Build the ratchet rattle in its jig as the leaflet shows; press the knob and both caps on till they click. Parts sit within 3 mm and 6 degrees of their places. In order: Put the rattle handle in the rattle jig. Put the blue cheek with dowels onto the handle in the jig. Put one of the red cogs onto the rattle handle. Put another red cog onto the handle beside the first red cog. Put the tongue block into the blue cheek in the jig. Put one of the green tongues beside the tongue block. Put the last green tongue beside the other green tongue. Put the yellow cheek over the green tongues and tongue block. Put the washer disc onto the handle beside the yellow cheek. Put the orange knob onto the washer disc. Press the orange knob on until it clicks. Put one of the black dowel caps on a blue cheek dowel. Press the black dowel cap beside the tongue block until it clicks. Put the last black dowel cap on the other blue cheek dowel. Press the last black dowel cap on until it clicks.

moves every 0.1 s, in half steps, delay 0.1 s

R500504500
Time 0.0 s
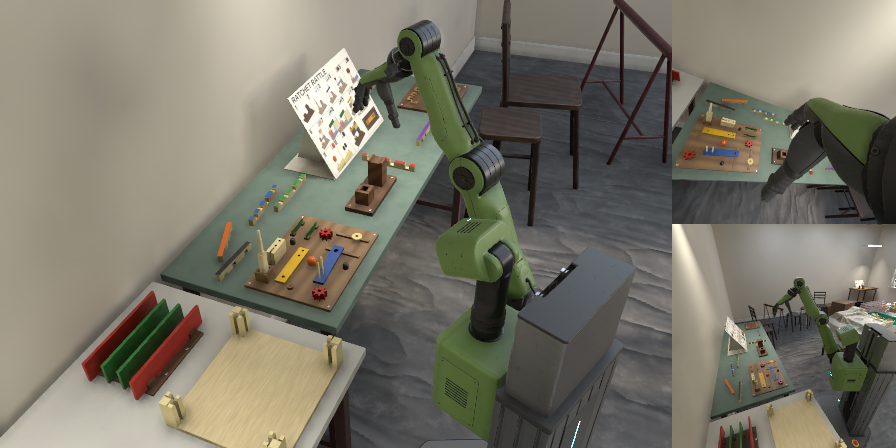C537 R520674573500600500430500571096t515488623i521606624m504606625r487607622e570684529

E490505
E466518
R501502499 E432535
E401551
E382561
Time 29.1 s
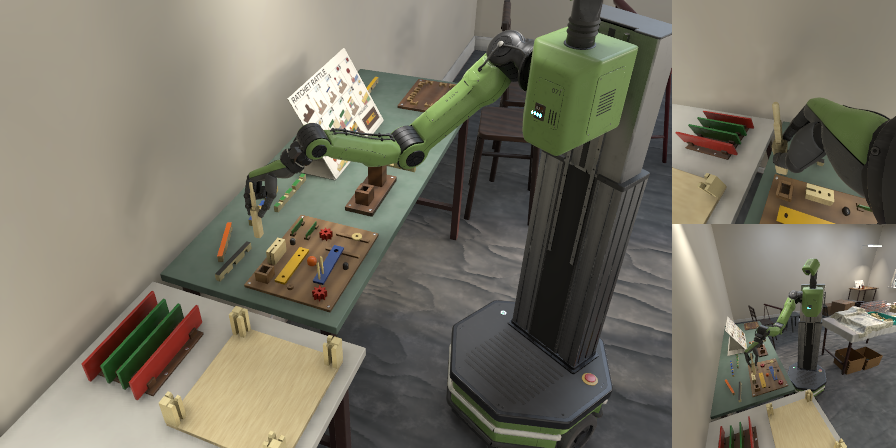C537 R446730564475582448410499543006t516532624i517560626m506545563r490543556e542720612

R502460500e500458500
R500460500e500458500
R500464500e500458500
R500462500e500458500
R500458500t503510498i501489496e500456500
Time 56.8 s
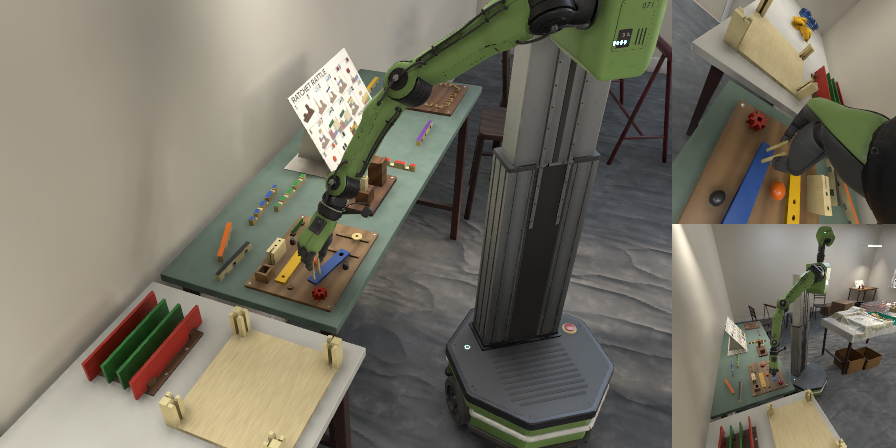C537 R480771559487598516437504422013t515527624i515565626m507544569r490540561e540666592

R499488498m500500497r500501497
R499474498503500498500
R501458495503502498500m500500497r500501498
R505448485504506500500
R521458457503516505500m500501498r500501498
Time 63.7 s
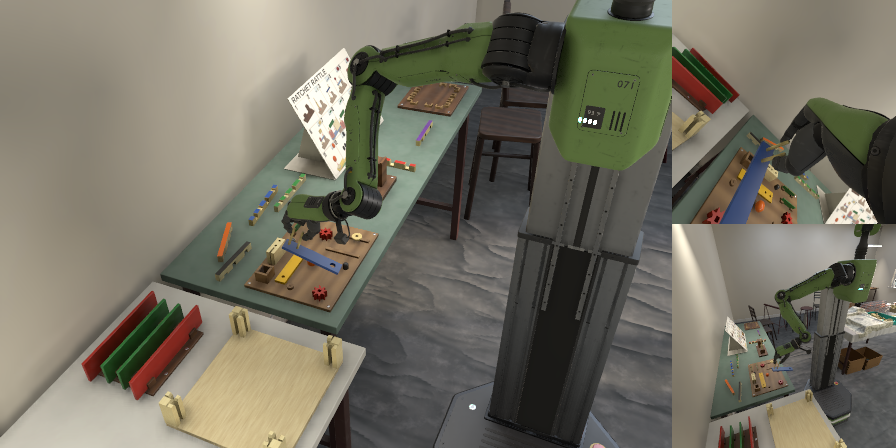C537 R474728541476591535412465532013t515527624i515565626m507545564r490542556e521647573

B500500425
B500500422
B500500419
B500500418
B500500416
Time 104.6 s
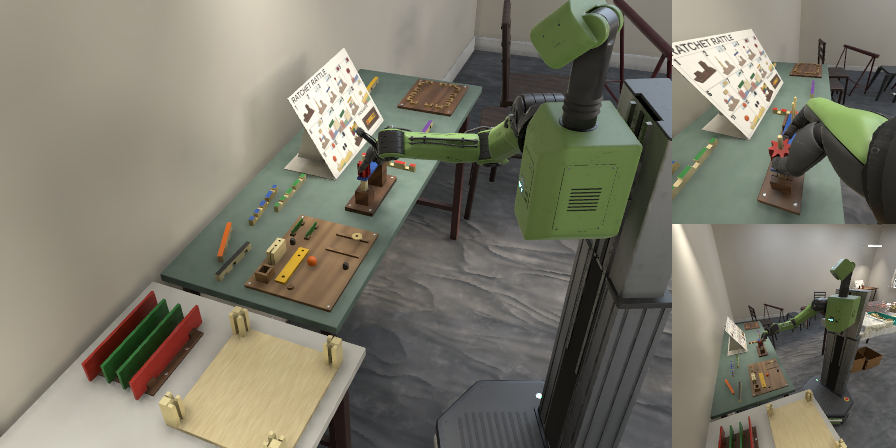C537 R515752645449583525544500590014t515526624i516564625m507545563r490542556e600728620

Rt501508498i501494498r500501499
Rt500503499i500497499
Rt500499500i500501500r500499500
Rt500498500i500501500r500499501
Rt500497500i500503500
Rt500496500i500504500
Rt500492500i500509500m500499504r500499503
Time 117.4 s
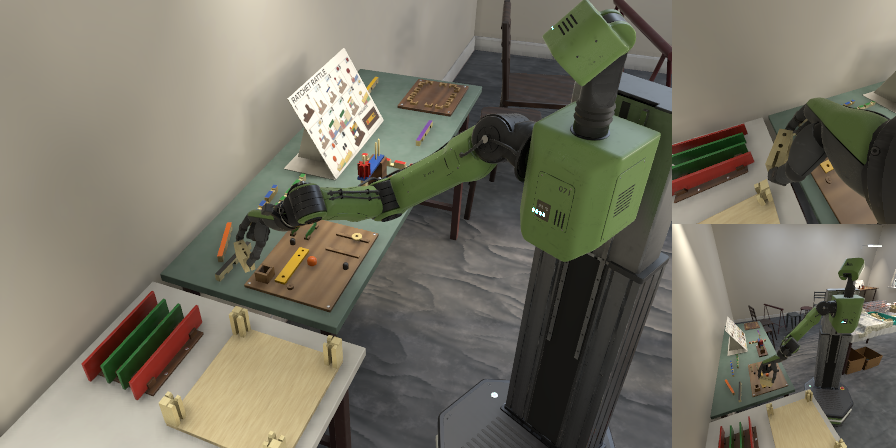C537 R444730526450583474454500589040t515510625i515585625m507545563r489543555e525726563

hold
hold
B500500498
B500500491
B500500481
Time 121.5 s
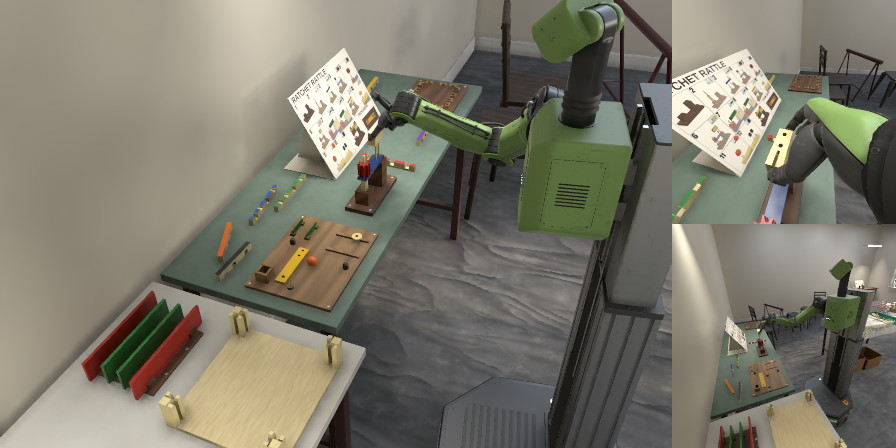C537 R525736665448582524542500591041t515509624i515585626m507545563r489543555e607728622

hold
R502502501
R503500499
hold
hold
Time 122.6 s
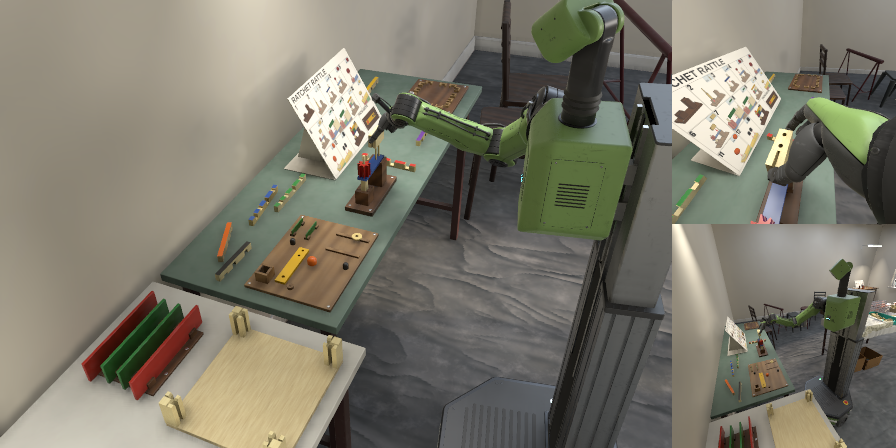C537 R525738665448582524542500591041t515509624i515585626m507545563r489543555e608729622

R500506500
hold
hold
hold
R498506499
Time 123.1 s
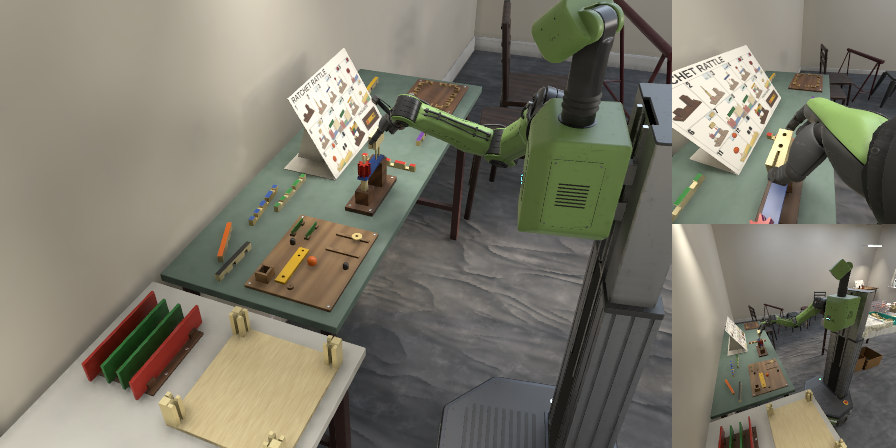C537 R525739665448582523541500591041t515509624i515585626m507545563r489543555e608729622

R498520499e500518500
R500536500e500534500
R500548500e500544500
R500550500e500544500
R499546497e500544500
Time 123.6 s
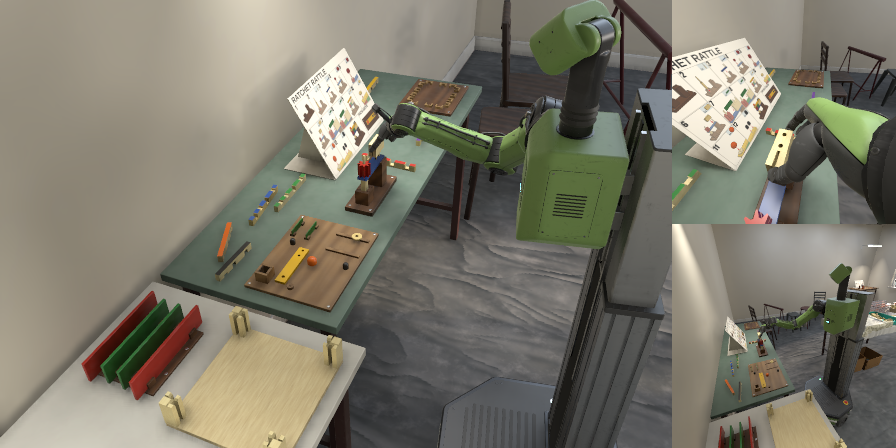C537 R525747666448582523541501591041t515509624i515585626m507545563r489543555e608735622

R499532497e496536502
R498514499e496520502
hold
R500502500
hold
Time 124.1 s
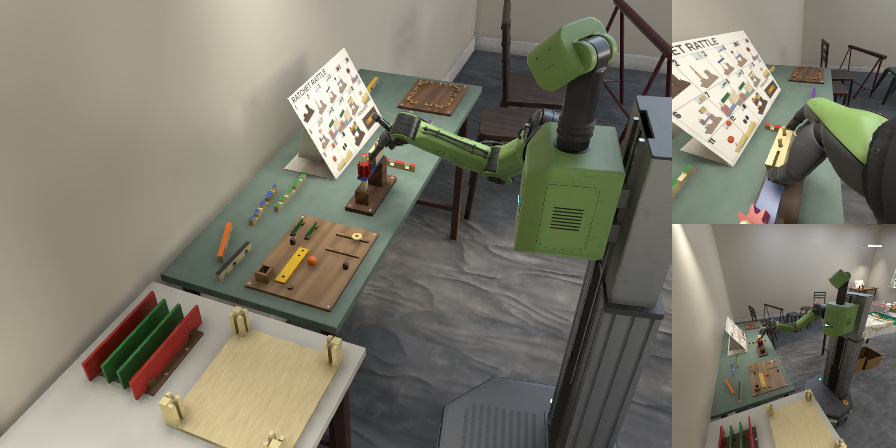C537 R525752665448582523541500591041t515509624i515585626m507545563r489543555e608742622

hold
Rt500508500i500492500
Rt500503500i500497500
Rt500499500i500501500
Rt500498500i500502500
Rt500497500i500503500
Rt500496500i500504500
Rt500494500i500506500m500499505r500498505
Rm500499506r501499505
Rm500500506r500500507
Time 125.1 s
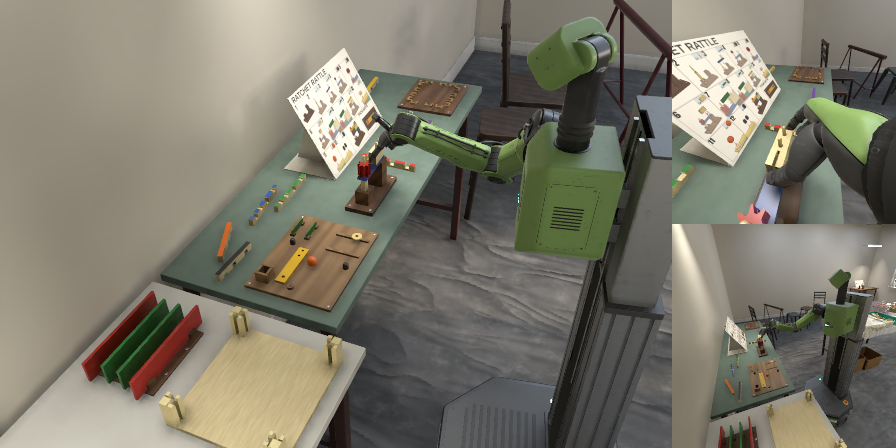C537 R525752665448582523541500591047t515505625i515589626m507545563r489543556e608742622

Rm500500506r500499506
R500500500t500499500m500500505r500499505
R501486498502502501500m500499504
R504468498503502499500
R505452496504502498500
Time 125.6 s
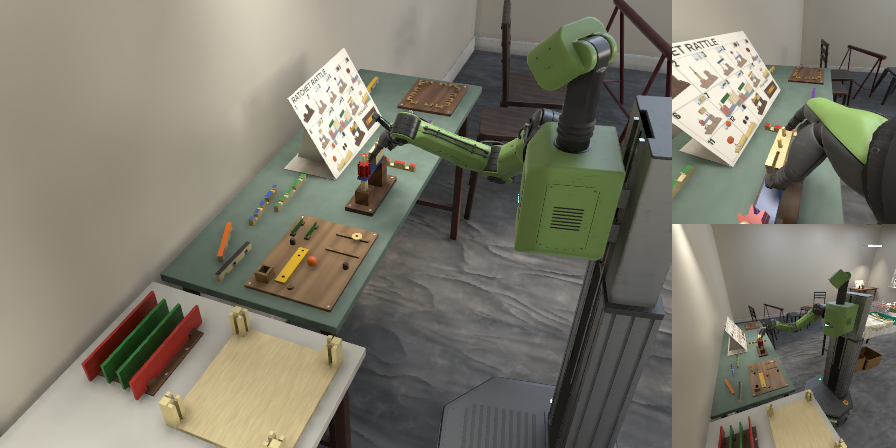C537 R525751665448582524542500591052t515501625i515593626m507544573r490541565e608742622

R501446496502502497500t500503500i500497500m500500501
R484450502500496493500t500511500i500489500
R471462507498488489500t500511500i500489500
R466480508497484486500t500511500i500489500
R471494507498486489500t500510500i500489500
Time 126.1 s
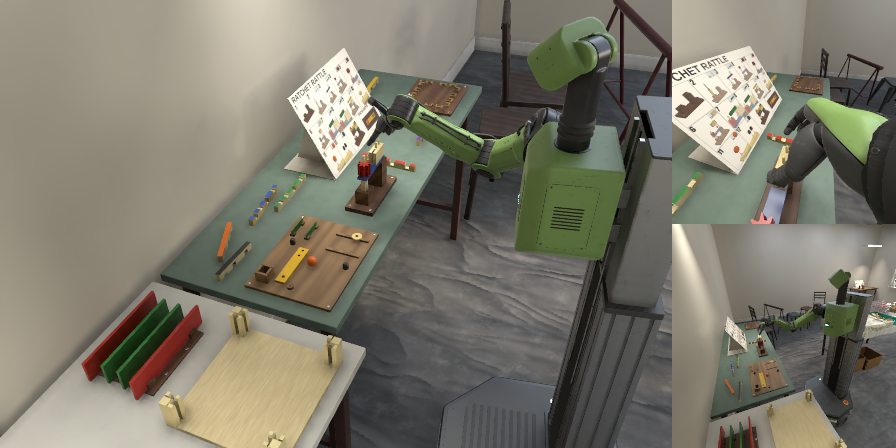C537 R523738666452584523539497592040t515509625i515584626m507544574r490541565e600738624

R482500505499492494500t500510500i500488500
Rt500509500i500487500
Rt500509500i500487500
R501500498500500500500t500510500i500494500
Rt500504500
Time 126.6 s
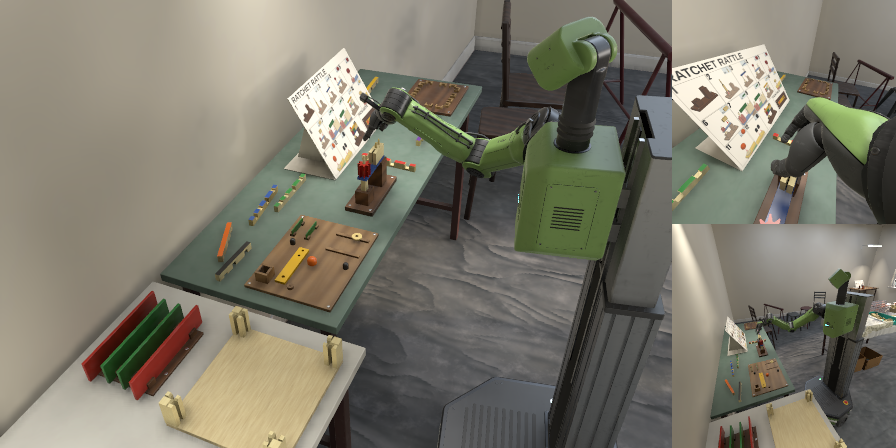C537 R519737666455587519532497595018t515523625i515567626m507544574r490541565e595737623

Rt501511497i502487496m500500499r500500499
Rt500504500i500498500m499500500r500500501
Rt501511497i502489497m500500499r500499500 B500500503
Rt502521492i503482492m500500497r500500498 B500500510
Rt499499501i499504501m500500501r500500501 B500500519
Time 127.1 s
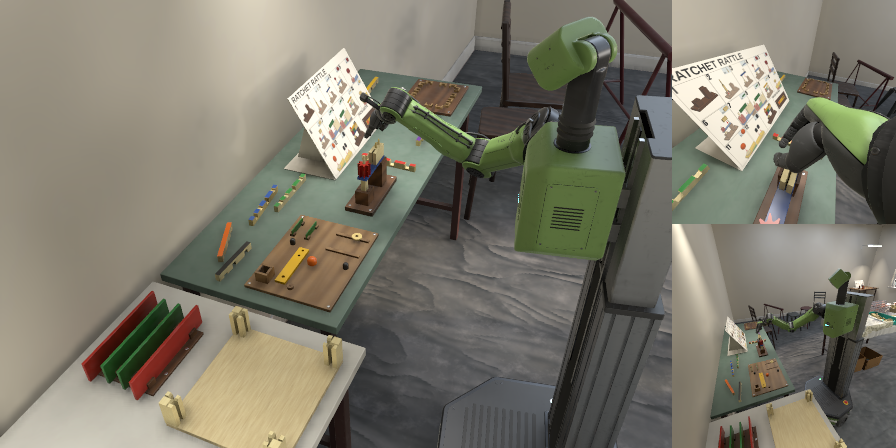C537 R519737666455587519532497595002t515534624i516558625m506544574r490540566e594737623

Rt499493503m500500501r500500501 B500500527
R497502498t499492503 B500500534
B500500541
R498502499i500501500 B500500548
B500500553
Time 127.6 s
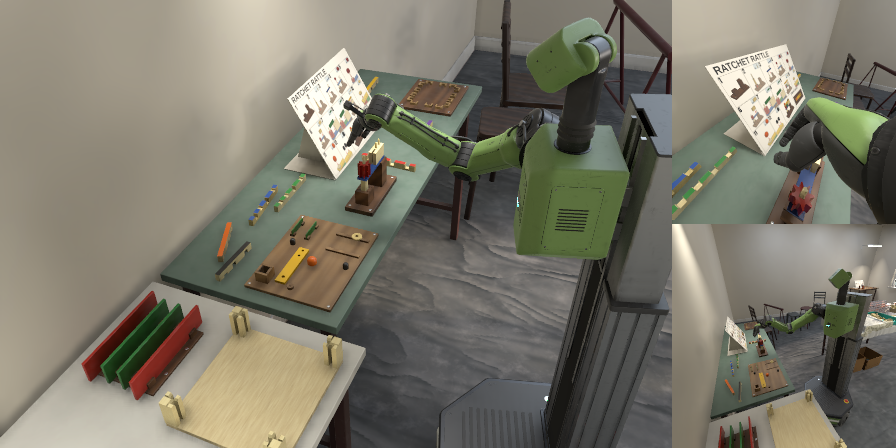C537 R503737654453587513522497598005t515533624i515561625m506544574r490540566e583737619

R499502499 B500500559
B500500565
R499502499500498500500 B500500570
B500500573
B500500577
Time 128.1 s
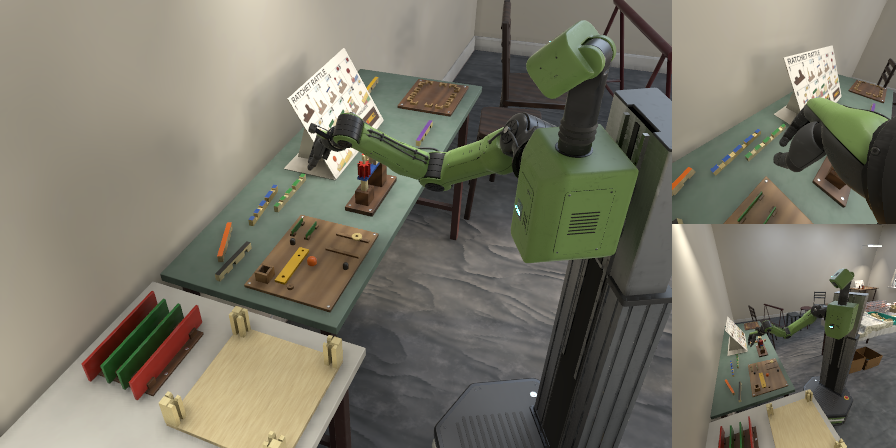C537 R474737623451587502499497600005t515532625i516561625m506544574r490540566e560737607

B500500580
B500500583
R501502497 B500500584
B500500585
B500500585
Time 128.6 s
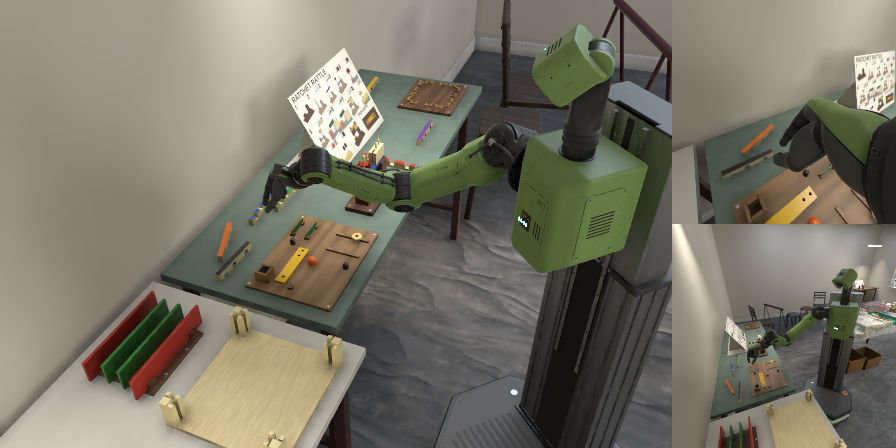C537 R449737573453587488469497595005t515532625i516561625m506544574r490540566e536737584

B500500585
B500500583
B500500580
B500500578
B500500575
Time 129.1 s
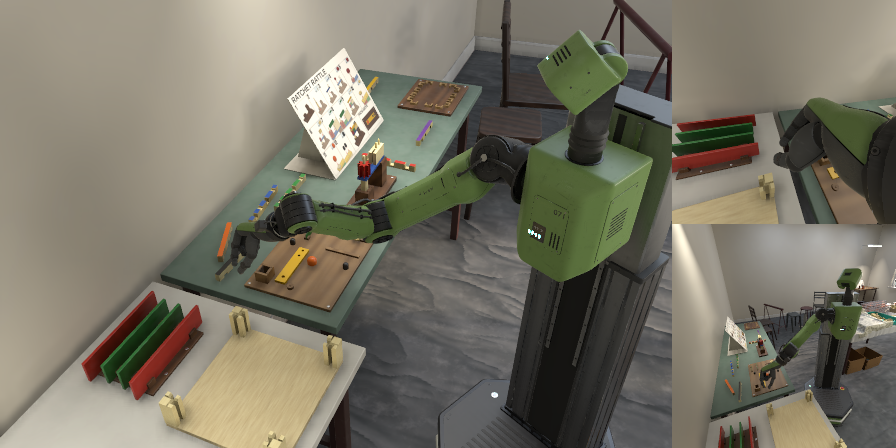C537 R440737522458587475444497583005t515532625i516561625m506544574r490540566e519737553

B500500571
B500500565
B500500560
B500500555
R500502500500500500500 B500500549
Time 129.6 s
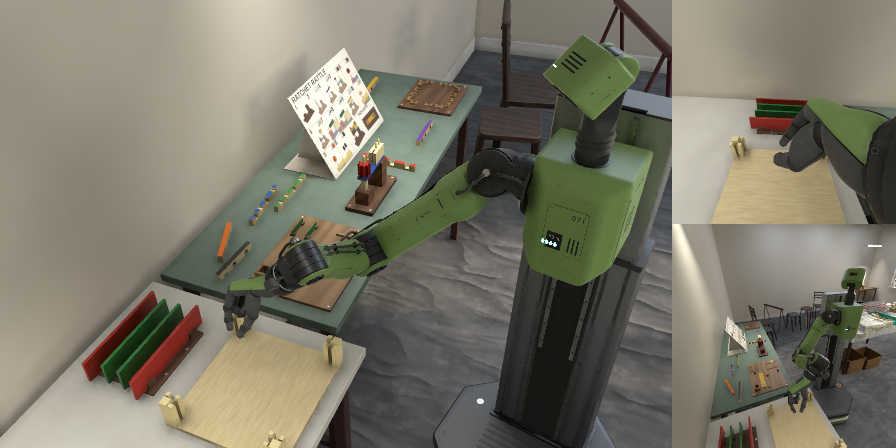C537 R445737469467587464423497563005t515532625i516561625m506544574r490540566e512737525

R499502502 B500500542
B500500535
B500500527
B500500520
B500500513
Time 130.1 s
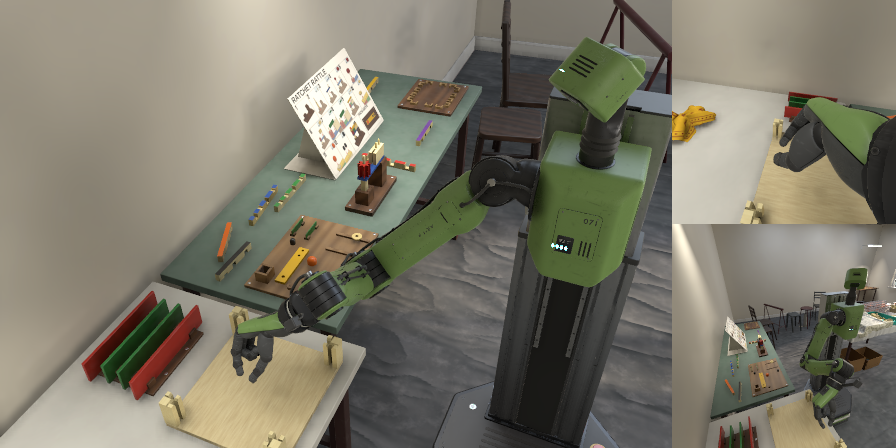C537 R454737443472587460414496551005t515532625i516561625m506544574r490540566e512737508

R499500502
B495500500
B487500499
B477500499
B467500500
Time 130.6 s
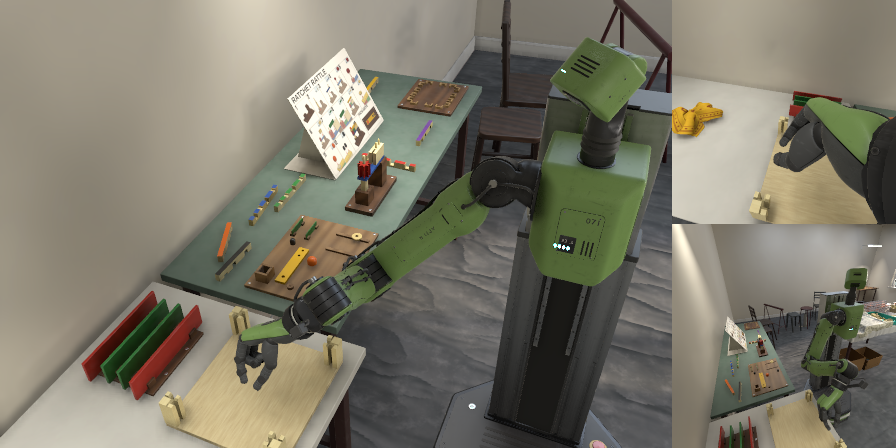C537 R456738441473587460413496549005t515532625i516561625m506544574r490540566e513737508

B458500500
B450500500
B444500500
B439500500
B435500500
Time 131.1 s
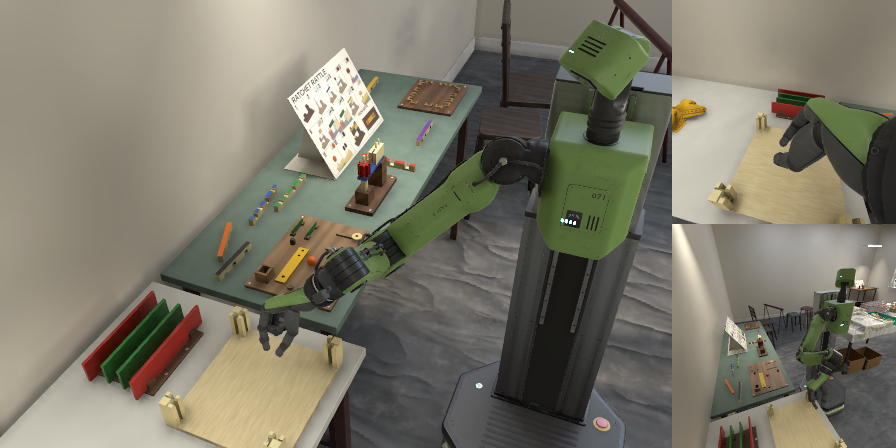C537 R466737463473587459413496549005t515532625i516561625m506544574r490540566e523737529

R502502501500500500500 B431500500
B430500500
B430500500
B432500500
B436500500
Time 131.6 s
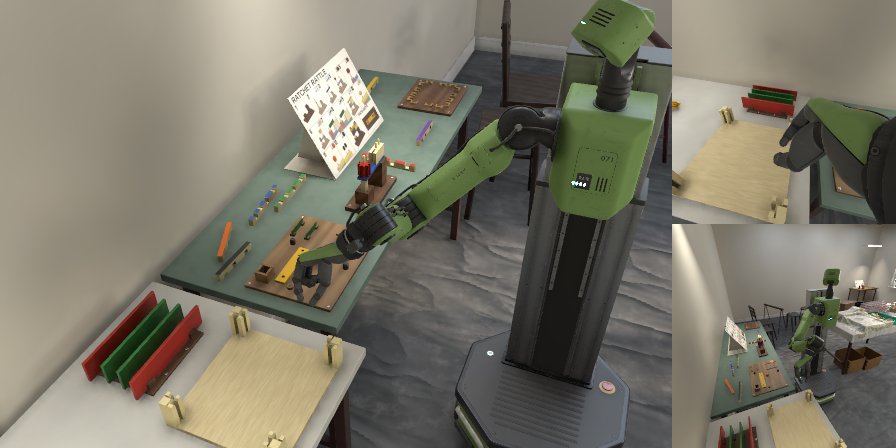C537 R481737497473587459413496549005t515532625i516561625m506544574r490540566e538737563

B440500499
B445500499
B451500500
B459500500
B468500500
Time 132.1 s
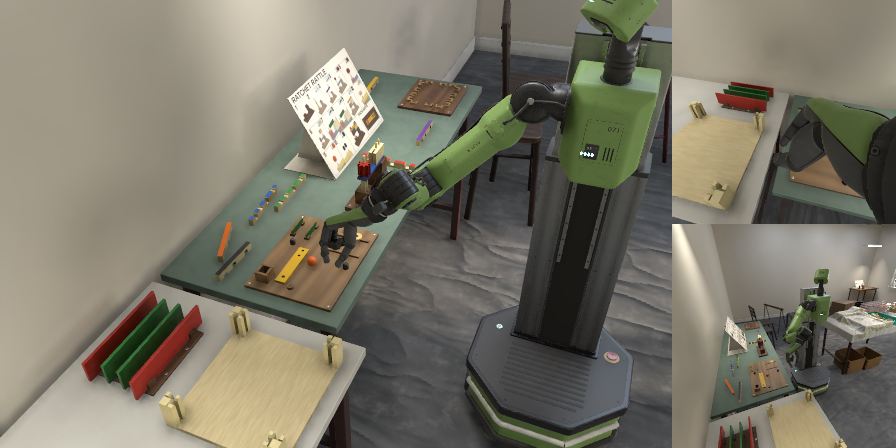C537 R494737525473587459413496549005t515532625i516561625m506544574r490540566e551737591

B477500500
B487500500
B495500498
B500500488
B501500472
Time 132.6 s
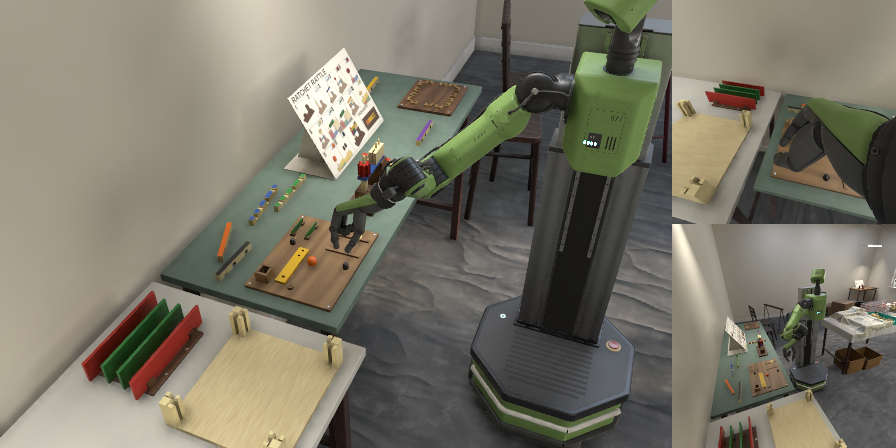C537 R499737535473587459413496549005t515532625i516561625m506544574r490540566e555737601

R498502504 B501500455
B500500443
B500500435
R500502500500502500500 B500500431
B500500431
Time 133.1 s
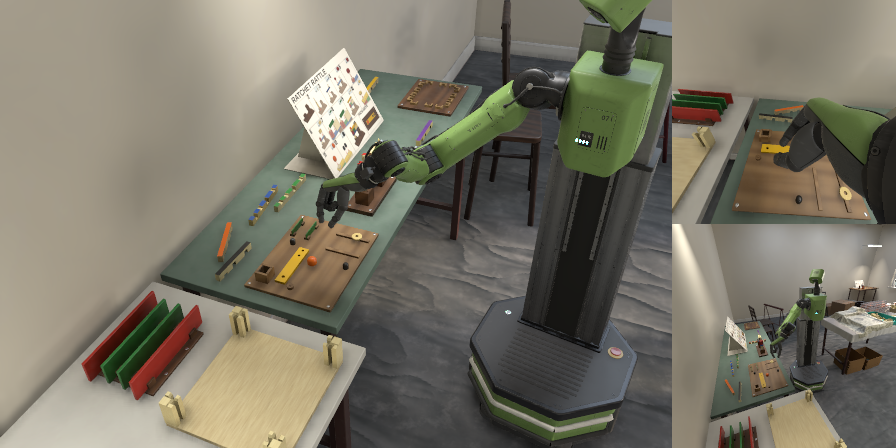C537 R489737560467587464421496561005t515532625i516561625m506544574r490540566e555737620

B500500435
B500500444
B500500457
R500502496500500500500 B500500472
hold
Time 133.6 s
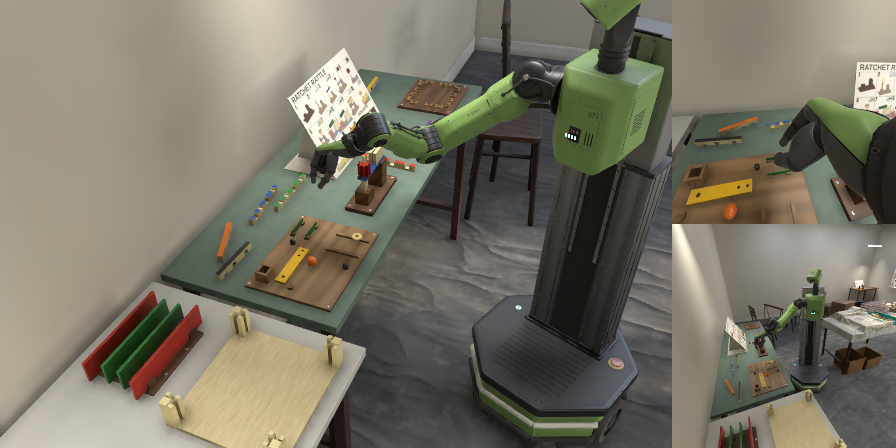C537 R483737603460587472438497579005t515532625i516561625m506544574r490540566e560737645

R500502496
hold
hold
hold
hold
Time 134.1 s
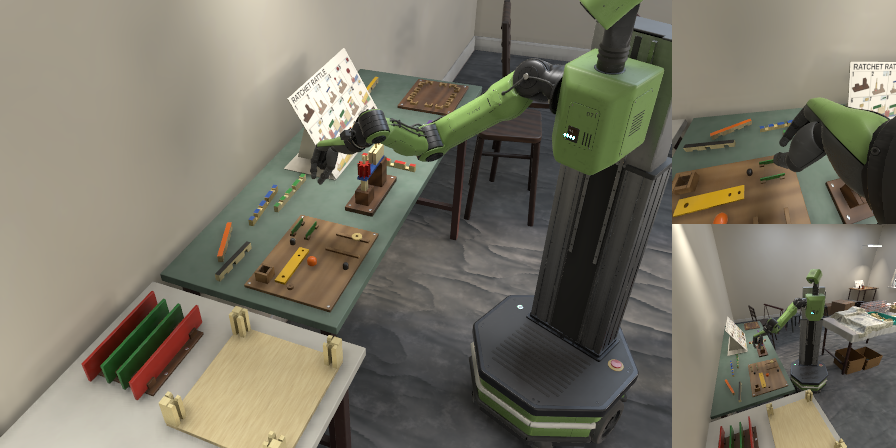C537 R482737609459587473441497580005t515532625i516561625m506544574r490540566e561737646

R494514498506494496500
R486526496510488492500
R478538494516482488500
R476546494518478484500
R478550492520476482500
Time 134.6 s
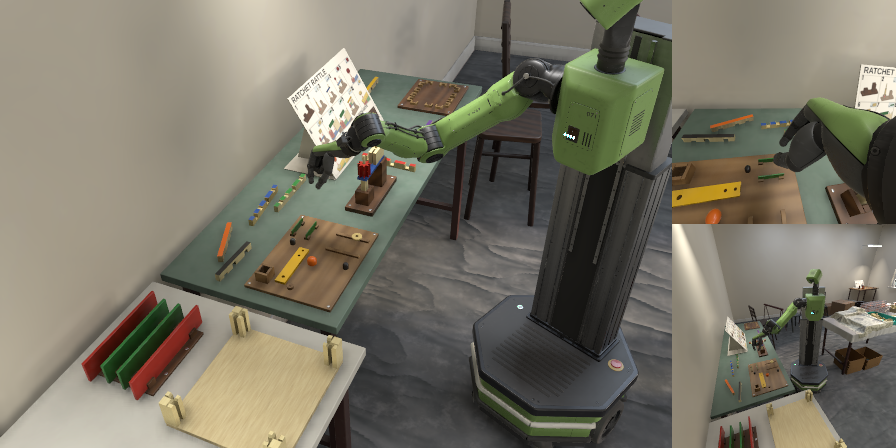C537 R480742608466591476434495575005t515532625i516561625m506544574r490540566e561737644

R480550492520474484500
R482550494518474486500
R484548494516476486500
R486544496514478488500
R490538496514480490500
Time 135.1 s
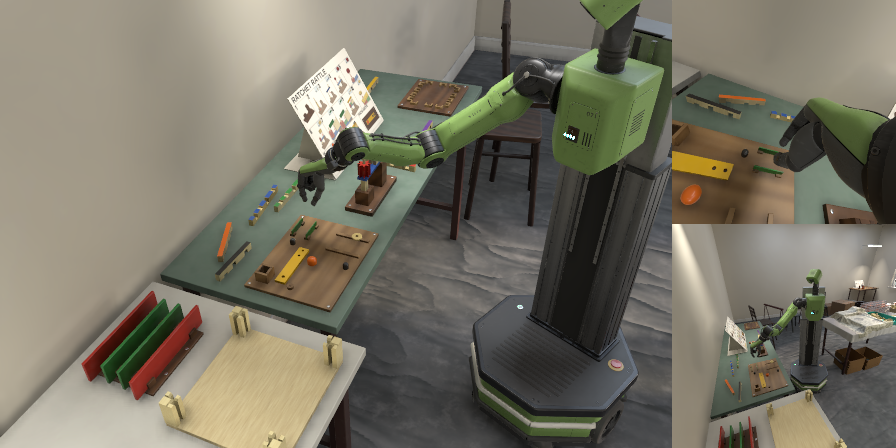C537 R475755607485598487418495557005t515532625i516561625m506544574r490540566e560738638

R494532496510484490500
R496526496508488492500
R496518498506490496500
R498514498504492498500
hold
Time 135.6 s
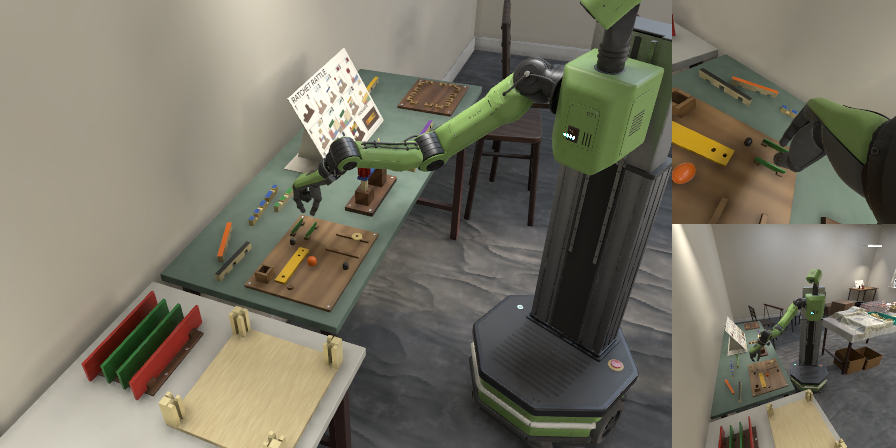C537 R474763606494600495411497545005t515532625i516561625m506544574r490540566e560738635

hold
hold
R500524500
R500546500498500500500
R500552498
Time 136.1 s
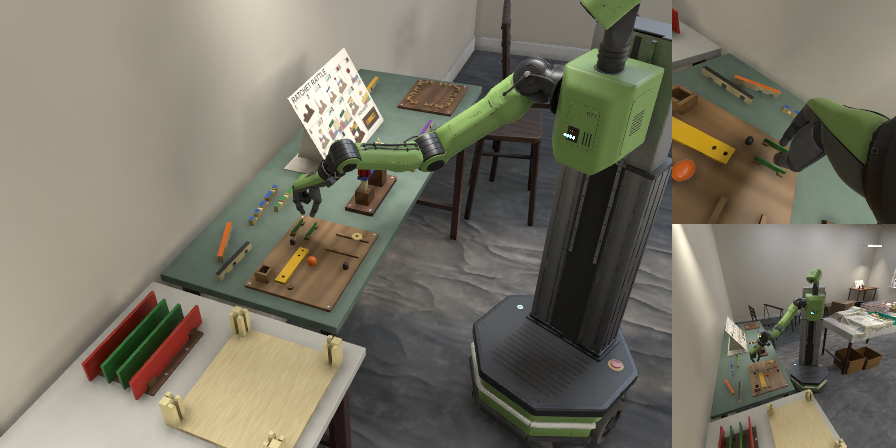C537 R473765606495600496410497542005t515532625i516561625m506544574r490540566e560738635

R500546498498498500500
R500542498
R500538498498500500500
R500530498498500500500
R500524500
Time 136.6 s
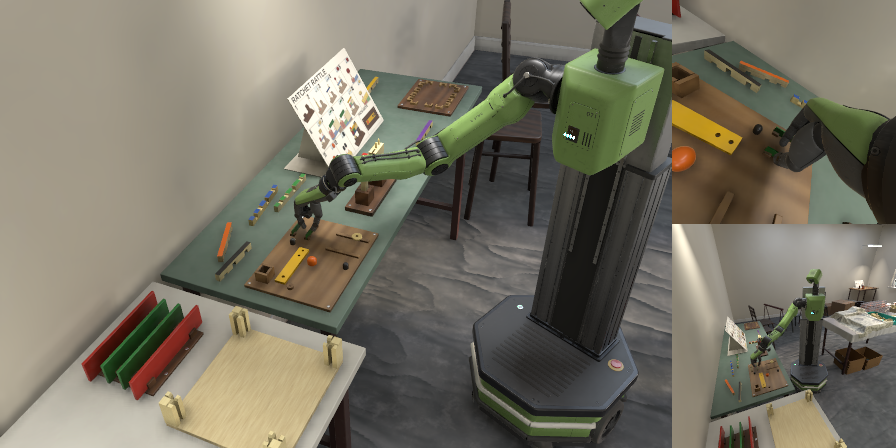C537 R473777606496600494409499542005t515532625i516561625m506544574r490540566e563741635

R500514500
hold
R500502498500500500500
Rt500505500i500497500
R500502500t500506500i500496500
Ri500496500
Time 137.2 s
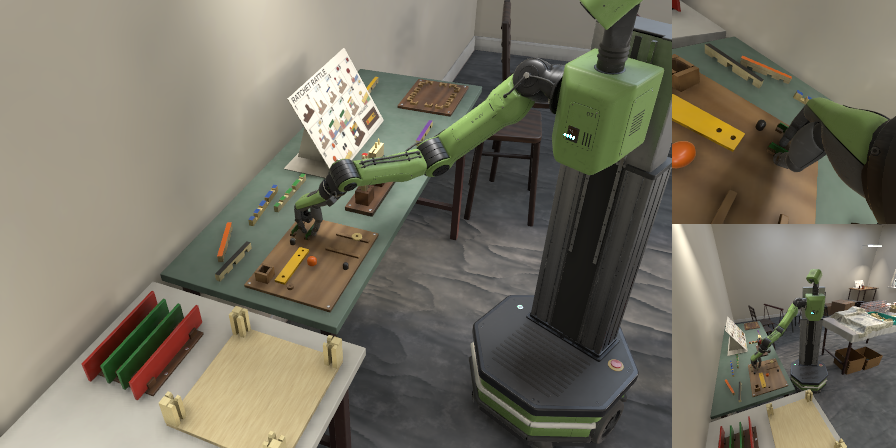C537 R473780606496600493409499541004t515533625i516561625m506544574r490540566e563742635

Rt500505500i500495500
Rt500505500i501495500
Rt500505500i501495500
Rt500502499
Rt501506498i501494498m500500499r500500499
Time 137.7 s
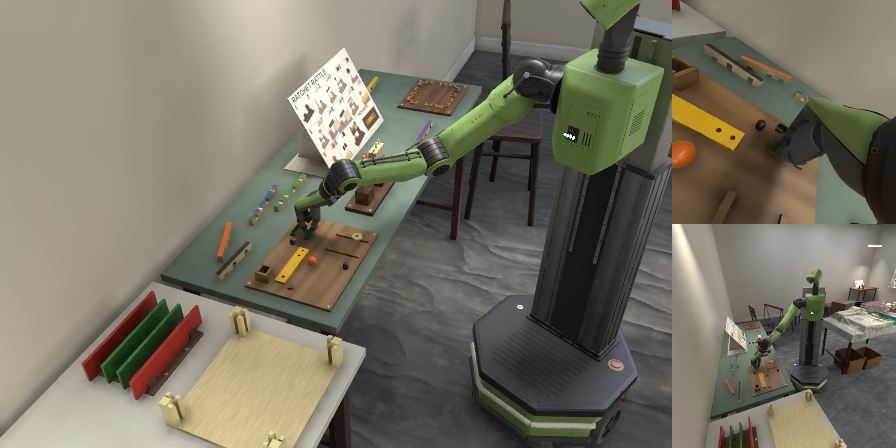C537 R473780606496600493409499541000t515540625i516555626m506544574r490540566e563742635

Rt501510496i501490496m500500497r500500497
Rt501511496
Rt501512496i502490496m500500497r500500497
Rm500500497r500500497
R500492498m500500497
